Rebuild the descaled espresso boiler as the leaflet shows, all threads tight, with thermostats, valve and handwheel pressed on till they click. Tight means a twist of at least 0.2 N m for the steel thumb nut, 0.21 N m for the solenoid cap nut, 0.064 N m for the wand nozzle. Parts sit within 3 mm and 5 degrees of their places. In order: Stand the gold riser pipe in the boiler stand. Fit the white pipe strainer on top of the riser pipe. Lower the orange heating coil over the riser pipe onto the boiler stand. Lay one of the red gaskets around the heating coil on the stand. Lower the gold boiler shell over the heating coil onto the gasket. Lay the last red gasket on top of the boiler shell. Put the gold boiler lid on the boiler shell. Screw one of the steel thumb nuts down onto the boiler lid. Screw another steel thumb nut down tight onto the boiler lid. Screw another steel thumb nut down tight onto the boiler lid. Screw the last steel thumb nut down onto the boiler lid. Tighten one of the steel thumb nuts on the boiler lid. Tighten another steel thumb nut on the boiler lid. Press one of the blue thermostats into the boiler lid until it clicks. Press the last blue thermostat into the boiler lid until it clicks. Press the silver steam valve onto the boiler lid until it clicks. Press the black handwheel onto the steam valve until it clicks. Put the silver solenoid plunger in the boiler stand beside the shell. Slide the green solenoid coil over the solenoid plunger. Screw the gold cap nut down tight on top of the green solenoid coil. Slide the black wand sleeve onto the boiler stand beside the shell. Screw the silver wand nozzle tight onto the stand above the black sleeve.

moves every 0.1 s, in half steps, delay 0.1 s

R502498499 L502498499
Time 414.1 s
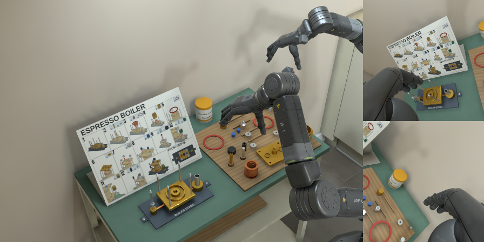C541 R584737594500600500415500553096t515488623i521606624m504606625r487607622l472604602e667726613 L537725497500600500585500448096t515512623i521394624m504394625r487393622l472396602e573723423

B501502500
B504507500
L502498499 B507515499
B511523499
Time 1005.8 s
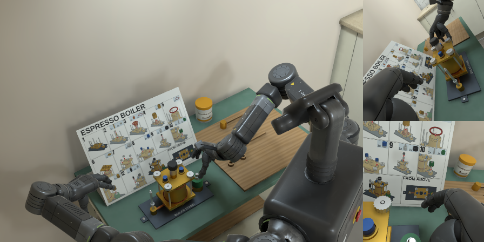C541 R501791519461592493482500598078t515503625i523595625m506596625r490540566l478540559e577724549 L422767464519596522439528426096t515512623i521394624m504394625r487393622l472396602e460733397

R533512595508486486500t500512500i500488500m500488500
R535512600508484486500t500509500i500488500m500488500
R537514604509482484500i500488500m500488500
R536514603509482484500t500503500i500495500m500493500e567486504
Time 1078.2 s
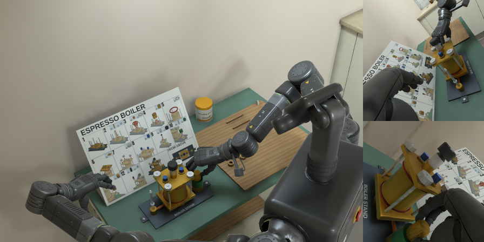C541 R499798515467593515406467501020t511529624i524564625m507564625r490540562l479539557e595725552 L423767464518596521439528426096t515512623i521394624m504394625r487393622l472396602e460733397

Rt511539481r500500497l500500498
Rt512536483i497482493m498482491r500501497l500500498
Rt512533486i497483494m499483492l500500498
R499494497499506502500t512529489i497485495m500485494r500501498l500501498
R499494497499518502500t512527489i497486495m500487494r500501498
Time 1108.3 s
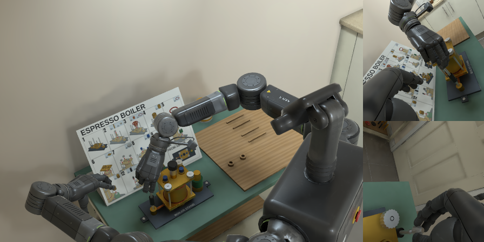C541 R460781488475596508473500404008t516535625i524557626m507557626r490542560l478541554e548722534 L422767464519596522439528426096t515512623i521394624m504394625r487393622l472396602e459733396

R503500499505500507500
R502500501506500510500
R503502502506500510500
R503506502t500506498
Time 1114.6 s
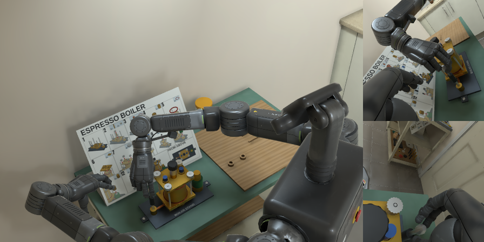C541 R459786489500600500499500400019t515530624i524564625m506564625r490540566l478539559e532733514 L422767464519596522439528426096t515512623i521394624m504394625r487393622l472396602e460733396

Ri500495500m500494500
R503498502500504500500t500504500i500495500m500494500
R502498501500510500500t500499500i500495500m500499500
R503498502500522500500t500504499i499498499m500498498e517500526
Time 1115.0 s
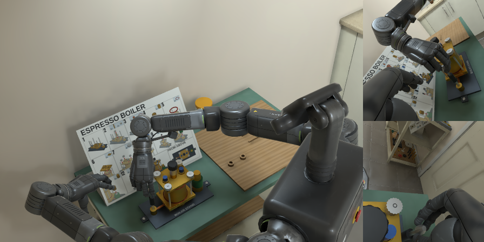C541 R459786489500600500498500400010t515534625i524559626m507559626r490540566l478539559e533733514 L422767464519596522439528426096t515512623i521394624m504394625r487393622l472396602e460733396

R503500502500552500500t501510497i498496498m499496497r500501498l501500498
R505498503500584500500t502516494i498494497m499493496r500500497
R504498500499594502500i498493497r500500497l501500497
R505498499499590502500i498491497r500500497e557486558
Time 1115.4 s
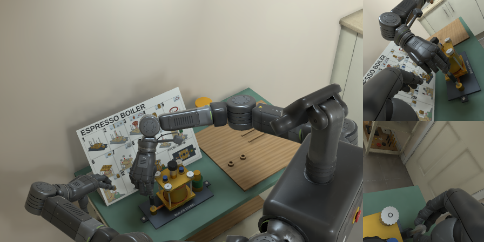C541 R459786489501600501464501407007t515536624i524558625m506557625r490541564l479540558e541734525 L422767464519596522439529426096t515512623i521394624m504394625r487393622l472396602e459733396

R504496498499584502500t501512496m500493498r500500497l500500498
R504496498500582500500t501511496i499492497m500494498r500500497l500500498
R502498497500580500500t502513496i499491497r500500497l500501498e514482515
R503498499500580500500l500501498
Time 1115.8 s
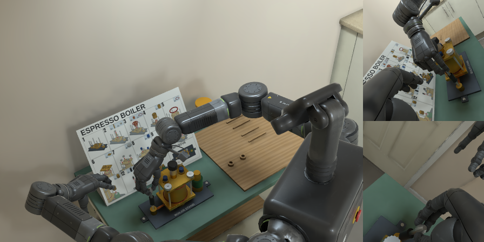C541 R460786489500600500417501444007t514536623i524558625m506557625r490540561l479540555e550730534 L422767464519596522439529426096t515512623i521394624m504394625r487393622l472396602e460733396

R503498499500584500500r500501497l500501498
R501498498500586500500l500501498
R501498498500596500500
R501498498500606500500
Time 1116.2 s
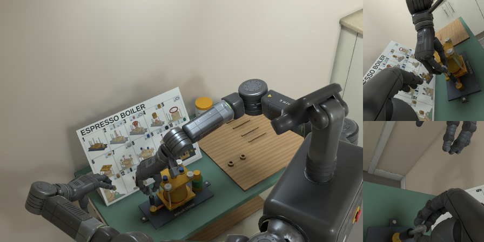C541 R460786488501600500400501499006t514536624i524557625m506557625r490541557l478541552e549728534 L422767464519596522439528426096t515512623i521394624m504394625r487393622l472396602e460733396

R501498498500614500500r499501499l500501499e441512439
R501498498500614500500
R500498500501614498500
R500498500501616498500r500502499e436514406
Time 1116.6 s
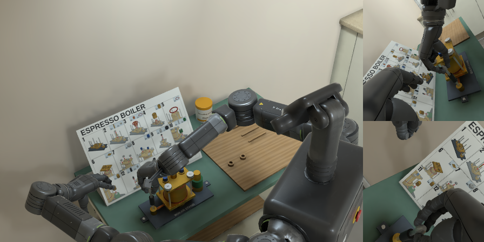C541 R460786488500600499427500569006t514536624i524557625m506557625r490542556l478542551e539731523 L422767464519596522439528426096t515512623i521394624m504394625r487393622l472396602e460733397

R500498500501616498500e437498400
R500498500501616498500e443484398
R503498499501586498500t505515495
R503498499500544500500
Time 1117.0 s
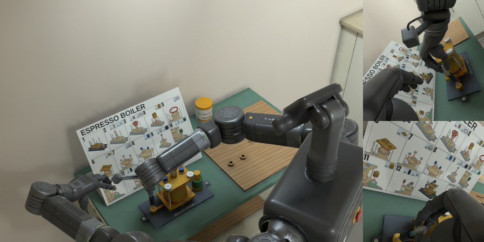C541 R459786488500600500500500600006t513536624i524556625m506557625r490543555l478542551e527732504 L422767464519596522439528426096t515512623i521394624m504394625r487393622l472396602e460733397

hold
hold
hold
Rt503510497i498495498m500496498
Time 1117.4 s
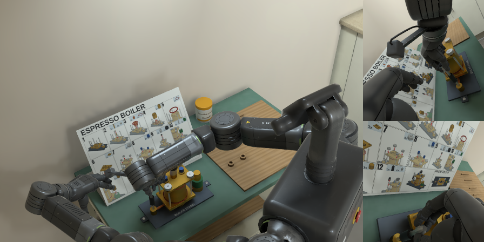C541 R459786488499600500519500598006t514536624i524556625m506557625r490543555l478542551e525732499 L423767464518596522439528426096t515512623i521394624m504394625r487393622l472396602e459733396

R502498501498496499500t501503499i500499499m500499499
R503498499500484500500t500499500i500501500m500501500
R503498499500466500500t500498500i500501500m500501500
R502498501500436500500t500498500i500501500m500502500e524484555
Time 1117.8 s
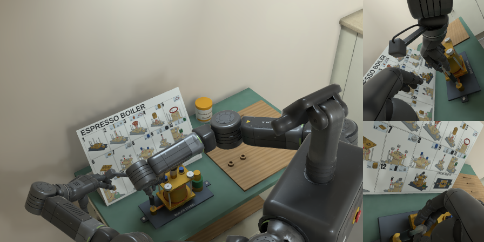C541 R459786488500600500511500599009t514535624i524558625m506558625r490543555l478542551e525732501 L422767464519596522439529426096t515512623i521394624m504394625r487393622l472396602e459733396

R502498501500408500500t500497500i500502500m500503500
R504498500500392500500t500497500i500503500m500504500
R506498501498388499500m500503500e557480590
R505496503498390499500i500502500r500499502l500499501
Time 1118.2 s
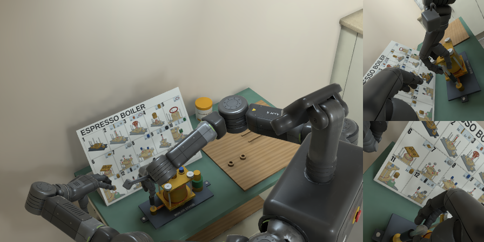C541 R459786488500600500448500585015t514531624i524561625m506562625r490543555l478542551e532729515 L422767464519596522439529426096t515512623i521394624m504394625r487393622l472396602e460733397

R504496500500390500500t501499500i500502500r500496504l501498504
R504498500499388502500r500499505l500499503e560488564
R503498502497390501500r500499503l501498505
R502496504497404501500r500501505l500500503e536476534
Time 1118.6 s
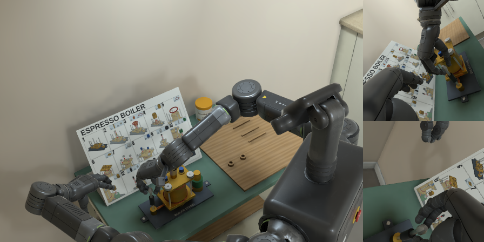C541 R460786488501600501403501522018t514530624i524563625m506563625r490541560l478541554e544725530 L422767464519596522439529426096t515512623i521394624m504394625r487393622l472396602e460733396

R501496503497418501500l500500503
R499496502499426502500l500500502
R500498504499428502500r500500502
R501498503499428502500m501500500
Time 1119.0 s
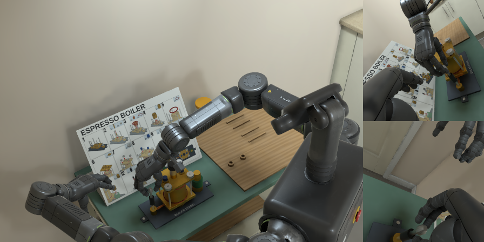C541 R460786488500600501407501464018t515530624i524563625m506563625r490541564l478540558e549722535 L422767464519596522439528426096t515512623i521394624m504394625r487393622l472396602e460733396

R500496500499428502500r500499501l501500501
R501496498500420500500r500499501e475566467
R502498501500412500500l501499501e461570448
R503502502500406500500
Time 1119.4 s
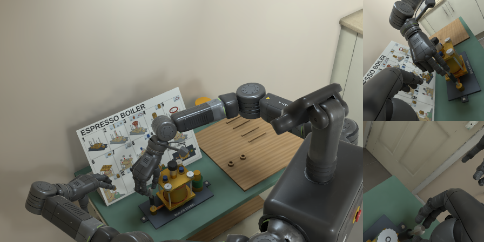C541 R460785488500600500438500422018t515530624i524563625m507563625r490540566l479540559e547730532 L423767464518596522439528426096t515512623i521394624m504394625r487393622l472396602e460733396

R502498501500406500500
R501498498500414500500
R501496498502446501500
R503496499502480501500
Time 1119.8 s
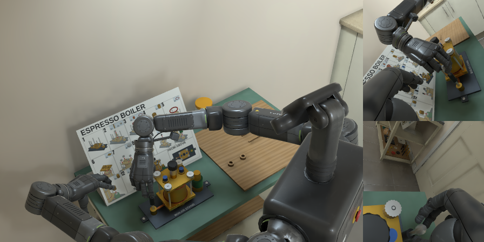C541 R459786488501600499495499400018t515530624i524563625m507563625r490540566l479539560e535734517 L422767464519596522439528426096t515512623i521394624m504394625r487393622l472396602e460733396

hold
hold
hold
hold
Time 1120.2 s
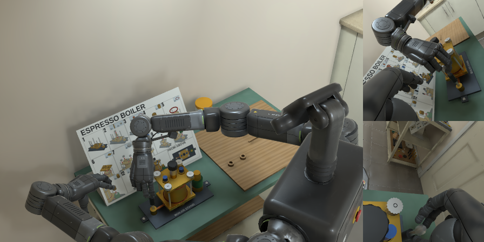C541 R459786489500600500498500400018t515530624i524563625m507563625r490540566l479539560e532733514 L423767464519596522439528426096t515512623i521394624m504394625r487393622l472396602e460733396

Rt500502500i500497500m500497500
Rt500504500i500496500m500495500
R503498502500502500500i500495500
R503498502500504500500t500503500i499495500m500495500
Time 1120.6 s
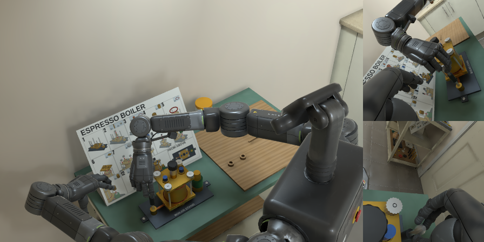C541 R459786488500600500498500400013t515533624i524560625m507560625r490540566l479539560e532733514 L422767464519596522439529426096t515512623i521394624m504394625r487393622l472396602e460733396

R504498500500510500500t500503500i499495500m500495500
R503498502500522500500t500499500i499499500m500499500
R505498503502552501500t501506498i499497498m499498498r500500499l500500499
R505500503502582501500t502512496i499495497m499495497r500500497l500500497e570512579
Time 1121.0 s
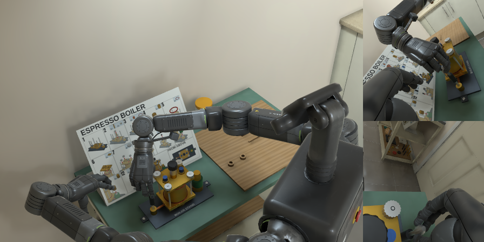C541 R459786488501600500487500401010t514533624i524558626m507558626r490540566l479539560e534734516 L422767464519596522439529426096t515512623i521394624m504394625r487393622l472396602e460733396

R506498501499596502500t502515495i499492497m499493497l501500497
R504498500499592502500r500500497
R503498499499588502500t502512496r500500497l501501497
R504496498499584502500
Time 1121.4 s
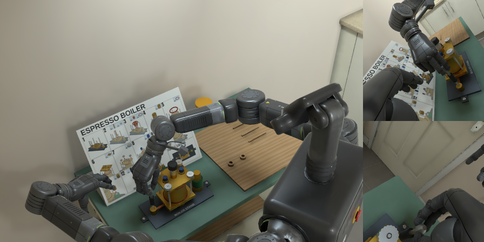C541 R460786489501600501430501429007t515536623i524558625m506557625r490540563l479539556e547735531 L423767464519596522439528426096t515512623i521394624m504394625r487393622l472396602e460733396

R504498498499582502500m500494497r500500497l500500498
R504498498498584499500r500500497l500500498
R504498498498586499500
R502498497500588500500
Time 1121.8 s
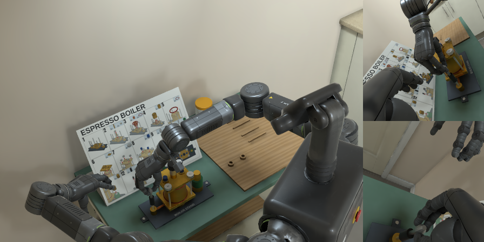C541 R460786488500600500402500480007t515536623i524558625m506557625r490540559l479540553e551732535 L422767464519596522439528426096t515512623i521394624m504394625r487393622l472396602e460733396

R502498497500596500500r500501498l500501499
R501498498500608500500
R501498498501614498500
R501498498501616498500r499501499l500501499
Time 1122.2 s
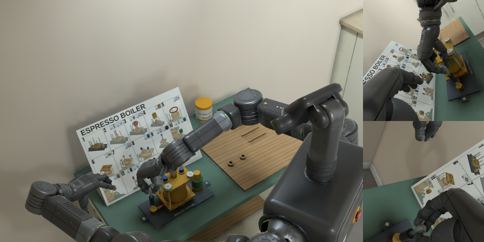C541 R460786488500600499412500548007t514536623i524557625m506557625r490541557l479541552e545734529 L423767464519596522439528426096t515512623i521394624m504394625r487393622l472396602e460733396

R499498497501616498500e433512411
R501498498501616498500e434498405
R501498498501614498500r500502499e437472404
R501498498501612498500e440452404
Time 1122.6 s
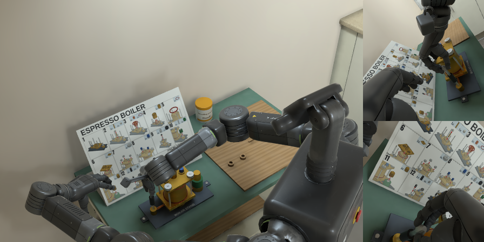C541 R460786488500600499474500596007t514535623i524556625m506557625r490541556l478542551e532737513 L423767464519596522439528426096t515512623i521394624m504394625r487393622l472396602e460733397

R501498498501578498500e458460428
R503496499501536498500
hold
hold
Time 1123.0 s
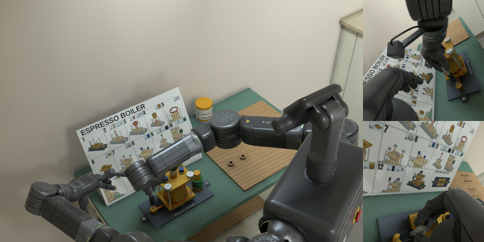C541 R459786488500600501519499598007t513535623i524556625m506557625r490543556l478542551e524730499 L422767463519596522439529426096t515512623i521394624m504394625r487393622l472396602e460733397

R503498499498500499500
Rt502508498i499497499m500496498
R503498499498498499500t500501500i500499500m500499500
R503498499498492499500t500499500i500501500m500501500
R503498499498480499500t500499500i500501500m500502500
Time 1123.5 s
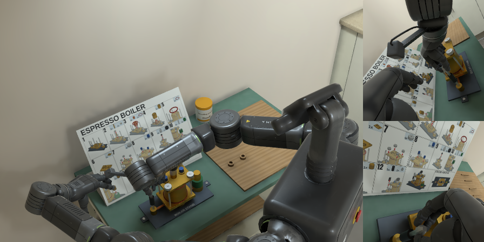C541 R459786488500600501518499598008t513534624i524557625m506558625r490543556l478542551e524730499 L422767464519596522439528426096t515512623i521394624m504394625r487393622l472396602e460733397

R503498499498458499500t500498500i500502500m500502500
R503498499498426499500t500498500i500503500m500503500e526484563
R504498500500400500500t500498500
R506496501500390500500t501500500
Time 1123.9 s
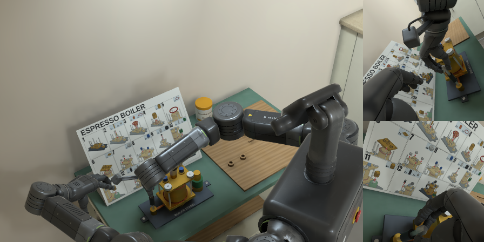C541 R459786488500600500479500598014t513532624i524560625m506561625r490543556l478542551e527729507 L422768464519596522439529426096t515512623i521394624m504394625r487393622l472396602e460733396

R506496501500390500500t501500500i500502500m500502500r500499502l500499501e555480582
R504498500500390500500t501499500i500502500r500497503l501497503
R504498500498388499500t501499500r500498506l501498505e564482573
R503498502497388501500t501498500i499502500m500501500r500499504
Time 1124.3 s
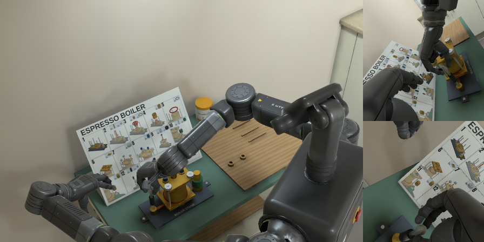C541 R460786488501600501416500554016t514531624i524562625m506563625r490541558l479539553e538724524 L422767464519596522439529426096t515512623i521394624m504394625r487393622l472396602e460733396

R501496503497396501500l500500502e546482545
R502498501497410501500r500500502l500500502
R502496501499424502500e517486514
R501498503499428502500r500500502
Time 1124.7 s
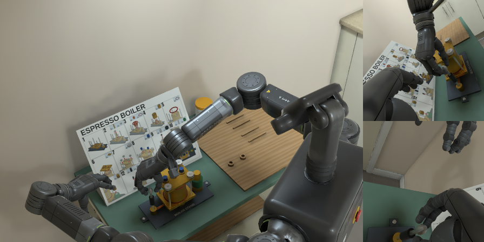C541 R460786488501600500401501487019t514530624i523564625m506564625r490541562l478539557e548721534 L422767464519596522439528426096t515512623i521394624m504394625r487393622l472396602e460733396

R500496504499428502500t501500501r500500502l500500502
R501498503500430500500r500500502
R500498500500428500500r500500502e487552483
R501498498500420500500l501500501e475574467
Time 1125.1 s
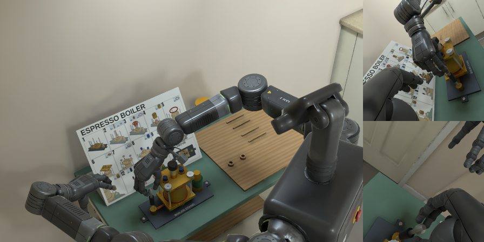C541 R460786489500600501419501441019t515530625i523564625m506564625r490541565l478539559e549723534 L422767464519596522439528426096t515512623i521394624m504394625r487393622l472396602e460733396

R503498499500410500500e461570448
R503498499500408500500
R503498499500406500500
R503500499499416502500
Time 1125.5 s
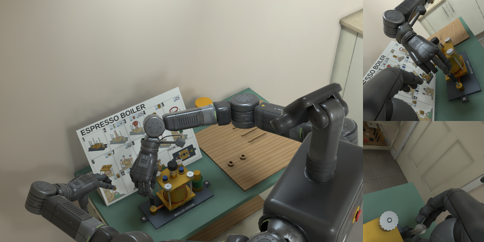C541 R460786489501600500468500405019t515530625i523564625m506564625r490541566l479539560e542735525 L422767464518596522439528426096t515512623i521394624m504394625r487393622l472396602e460733396

R503496499499448502500
hold
hold
hold
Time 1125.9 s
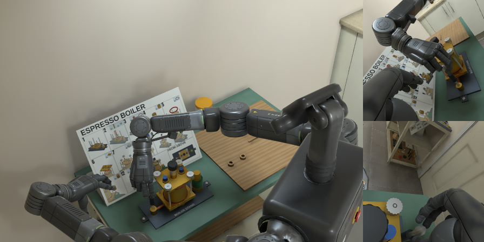C541 R459786488500600499499499400019t515530625i523564625m506564625r490541566l479539560e532733514 L422767464519596522439529426096t515512623i521394624m504394625r487393622l472396602e460733396

hold
hold
Rt500505500i500497500m500496500
Rt500506500i500496500m500495500
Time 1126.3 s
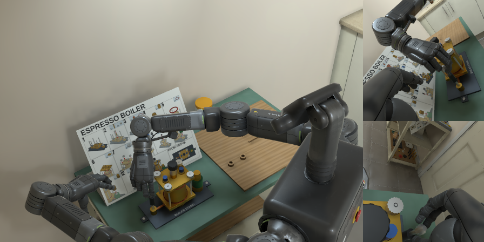C541 R459786489500600500499500400019t515530625i523564625m506564625r490541566l479539560e532733514 L422767464519596522439529426096t515512623i521394624m504394625r487393622l472396602e460733396

R502498501500502500500t500506500i500496500m500495500
R502498501500504500500t500506500i500496500m500495500
R503498499500510500500t500500499i500499500m500495500
R504498500500522500500t500503499m500499500
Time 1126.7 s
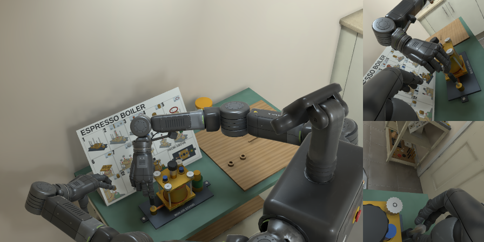C541 R459786489500600500497500400009t515535625i524560626m506558626r490541566l479539560e532733514 L422767464519596522439528426096t515512623i521394624m504394625r487393622l472396602e460733396

R504498500502552501500t500510497i500497499m500498498r500500499l500500499e545510558
R503498502502582501500t501515495i499495498m500496497r500500497l500500497
R506498501499594502500t501514496l501500497
R505498499497590501500t502512496i499494498m500494497r500500497e556492555
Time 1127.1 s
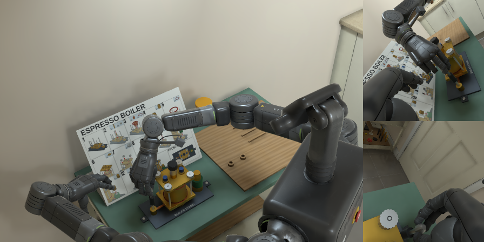C541 R459786489500600501456501410008t515537624i524560625m506558625r490541564l479539558e541735525 L422767464519596522439528426096t515512623i521394624m504394625r487393622l472396602e459733396

R504496498497586501500t502512496i499492498r500500497l501501497
R502496497500582500500t502514495m499492496
R502498497500580500500t502516494i498491497r500500497l500500498e514486515
R502498497500580500500i498492497r500500497l500500498
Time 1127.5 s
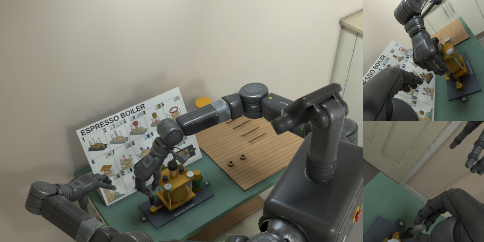C541 R460786489500600501413501451007t515537624i524559625m506557625r490541560l479540555e550732534 L422767464519596522439528426096t515512623i521394624m504394625r487393622l472396602e460733396

R502498497500584500500m500493497l500500498
R500496496500586500500r500501498l500501498
R499498497500594500500
R499498497500604500500
